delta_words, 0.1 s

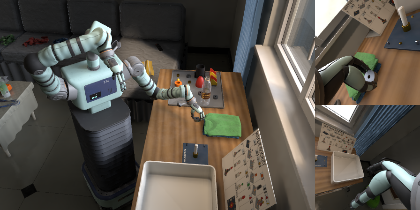R -185 674 978, 0 100 0, 54 0 -84, 81, tips 13 -10 103, 18 89 104, 3 90 105. L 222 1153 1262, -1 100 1, -88 -1 48, 28, tips 13 -19 104, 18 -60 105, 4 -60 105. Base. Camera 1242, -1 63 77, 100 2 0

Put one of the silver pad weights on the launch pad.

R right 0 L right 2 up 1 near 61 cw 9 close 15t501485496i499510498m500505499
